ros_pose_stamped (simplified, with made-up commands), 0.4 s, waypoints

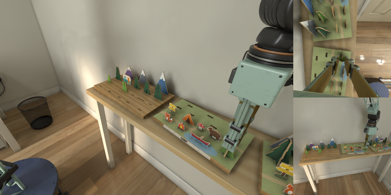R 1028 112 846, -1 0 -100, -60 -80 0, 24. Camera 844 -232 1184, -18 82 -54, 98 21 0
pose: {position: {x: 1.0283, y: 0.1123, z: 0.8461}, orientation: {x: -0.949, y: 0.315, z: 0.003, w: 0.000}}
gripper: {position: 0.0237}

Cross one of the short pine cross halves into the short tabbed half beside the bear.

pose: {position: {x: 1.0283, y: 0.1125, z: 0.8348}, orientation: {x: -0.949, y: 0.315, z: 0.000, w: 0.001}}
gripper: {position: 0.0000}
